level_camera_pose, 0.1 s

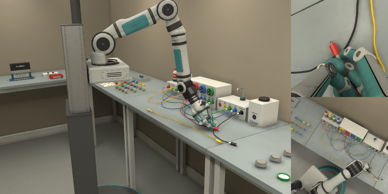R 327 558 1386, 49 77 -42, -58 64 50, 18, tips 0 29 93, 13 -5 146, -2 -8 132, 7 -12 113, -13 -4 147. Base. Camera 578, -1 27 96, 100 3 0
R582640597549577458442564550018t500500500i500500500m500500500r500500500l500500500 B500500500

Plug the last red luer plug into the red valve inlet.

R582640597549577458442564550020t500499507m499498499r503498493
